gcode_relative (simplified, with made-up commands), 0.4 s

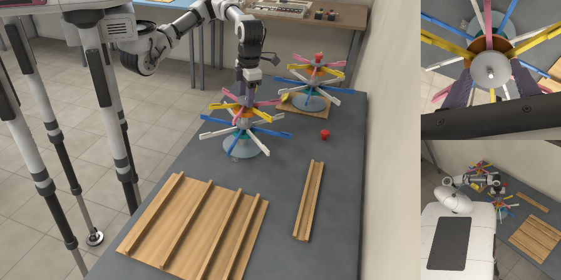R 558 -193 1005, 0 0 -100, 3 -100 0, 57. Base. Camera 206 -1047 1538, 20 77 -61, 97 -26 -1

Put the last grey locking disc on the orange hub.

G91 G1 X0.3 Y-0.1 Z-2.5 A0.0 B0.0 C0.0 S79.7
